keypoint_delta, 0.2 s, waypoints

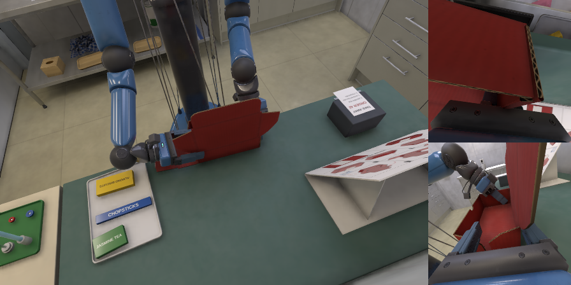R -120 628 418, 92 24 31, 31 4 -95, 82. L 78 671 462, 16 82 -55, 96 1 29, 15. Base. Camera 1514, -8 83 55, 100 10 0

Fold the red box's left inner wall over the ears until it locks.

R498497496499501504502502496 L501512504500496496509496498 B500500500
